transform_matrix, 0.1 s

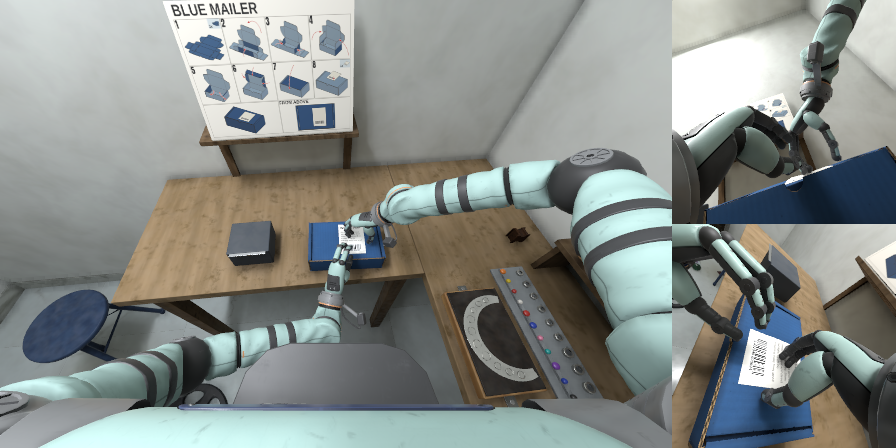R 462 -69 77, -2 -4 -100, 45 89 -4, 45, tips 13 11 104, 18 70 105, 4 67 105. L 398 -36 98, 88 -39 -26, -35 -19 -92, 22, tips 13 -22 104, 18 -56 106, 4 -57 105. Base. Head 0 52. Camera 79 0 661, 59 0 -80, 0 -100 0
right matrix: -0.893 0.449 -0.016 0.462 0.450 0.892 -0.039 -0.069 -0.003 -0.042 -0.999 0.077; gripper: 0.045; thumb: 0.013 0.011 0.104; index: 0.018 0.070 0.105; middle: 0.004 0.067 0.105
left matrix: -0.309 -0.350 0.884 0.398 -0.902 -0.186 -0.389 -0.036 0.301 -0.918 -0.258 0.098; gripper: 0.022; thumb: 0.013 -0.022 0.104; index: 0.018 -0.056 0.106; middle: 0.004 -0.057 0.105
base: 0.000 0.000 0.000
head: 0.001 0.906

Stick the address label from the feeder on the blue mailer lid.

right matrix: -0.894 0.447 -0.031 0.460 0.449 0.892 -0.058 -0.071 0.002 -0.066 -0.998 0.069; gripper: 0.048; index: 0.018 0.067 0.105; middle: 0.003 0.075 0.108
left matrix: -0.309 -0.352 0.884 0.399 -0.902 -0.186 -0.389 -0.036 0.301 -0.917 -0.260 0.098; index: 0.018 -0.056 0.105
